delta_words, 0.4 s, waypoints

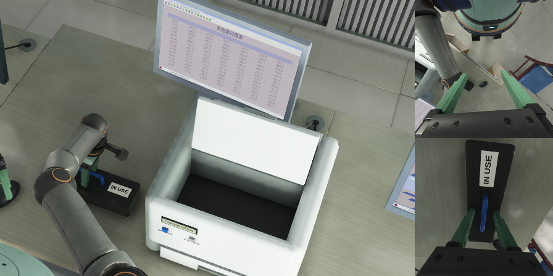R -220 1545 1049, -13 99 5, -35 0 -94, 44. L -340 1079 668, 0 100 0, -91 0 -42, 80. Camera 1622, 5 79 61, 100 -6 0

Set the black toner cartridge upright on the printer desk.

R right 4 up 66 near 2 tipaway 0 open 15 L right 0
